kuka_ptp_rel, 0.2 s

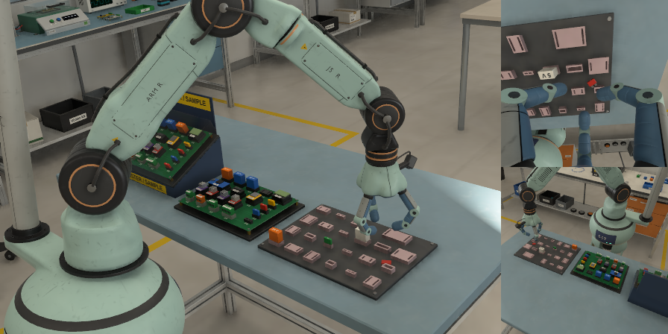R joints 40 32 98 6 45 81, 385 -336 75, 0 0 -100, -59 -81 0, 46, tips 0 -37 139, 24 14 133, -24 14 133. Torso joints 286. Base. Camera -528 -937 740, 62 66 -43, 69 -72 -9

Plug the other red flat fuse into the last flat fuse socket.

GRIP(34.7)
SET_thumb({thumb_x 0.0, thumb_y 7.2, thumb_z -2.9})
SET_index({index_x -2.0, index_y -1.0, index_z 0.7})
SET_middle({middle_x 1.4, middle_y -0.8, middle_z 0.0})
